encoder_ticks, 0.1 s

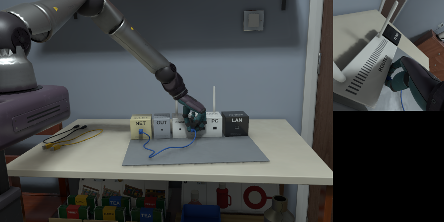R joints 6 71 -30 71 3 22 64, 616 -310 50, 3 10 -99, 22 -97 -9, 8, tips 10 35 124, 20 57 125, 9 59 125, -10 43 56, -22 42 50. Torso joints 775. Base. Camera -513 -498 386, 94 24 -23, 24 -97 -3
2117,2861,1704,2860,2080,2304,2773,8,10,35,124,20,57,125,9,59,125,-10,43,56,-22,42,50,775,0,0,2048

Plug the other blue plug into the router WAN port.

2066,2877,1656,2886,2088,2251,2824,0,21,70,107,20,38,117,5,42,116,-10,42,56,-21,41,51,775,0,0,2048
